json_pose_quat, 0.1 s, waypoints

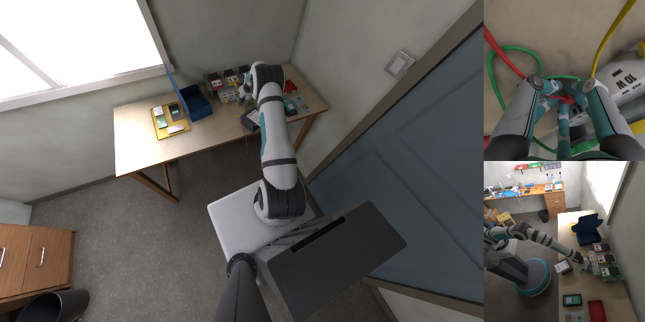R 803 -260 874, 45 -9 -89, 86 -23 46, 28, tips 0 -20 145, 15 -3 144, 14 17 146, -15 18 146, -16 -5 144. Base. Camera 1 157 1666, 41 -21 -89, -44 -90 0
{"arm": {"position": [0.803, -0.260, 0.874], "rotation": [0.179, 0.769, 0.594, 0.153], "gripper": 0.028, "thumb": [0.000, -0.020, 0.145], "index": [0.015, -0.003, 0.144], "middle": [0.014, 0.017, 0.146], "ring": [-0.015, 0.018, 0.146], "little": [-0.016, -0.005, 0.144]}, "base": [0.000, 0.000, 0.000]}

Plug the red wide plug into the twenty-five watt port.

{"arm": {"position": [0.802, -0.260, 0.872], "rotation": [0.177, 0.768, 0.596, 0.153], "gripper": 0.004, "thumb": [0.000, -0.013, 0.141], "index": [0.005, -0.002, 0.139], "middle": [0.004, 0.007, 0.139], "ring": [-0.004, 0.005, 0.138], "little": [-0.007, -0.002, 0.139]}}
